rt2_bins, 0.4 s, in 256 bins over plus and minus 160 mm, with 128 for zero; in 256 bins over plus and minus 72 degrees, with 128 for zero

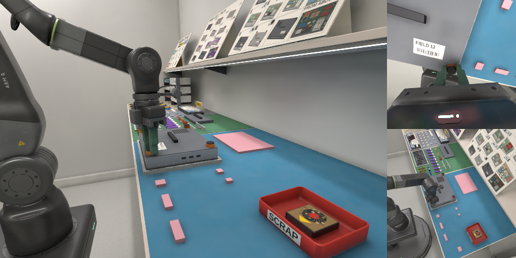R 362 -15 64, 0 0 -100, 36 -93 0, 25. Base. Camera 321 -582 256, 27 93 -24, 96 -29 -3

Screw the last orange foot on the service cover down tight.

0 128 129 128 128 128 137 163 128 128 128
